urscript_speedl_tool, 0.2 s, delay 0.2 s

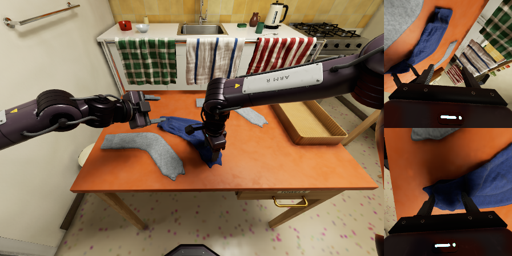R 76 501 352, 0 100 0, -30 0 95, 66. L -121 350 432, 56 50 66, -25 -66 71, 69. Base. Head 0 46. Camera 1360, 0 72 69, 100 0 0

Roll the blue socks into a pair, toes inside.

speedl(in_tool([0.000, 0.001, 0.006, 0.00, 0.00, 0.00]), a=5) # right
rq_move(123) # right
speedl(in_tool([0.000, 0.000, 0.000, 0.00, 0.00, 0.00]), a=5) # left
rq_move(95) # left
set_base([0.000, 0.000, 0.00])
set_head([0.00, 0.00])
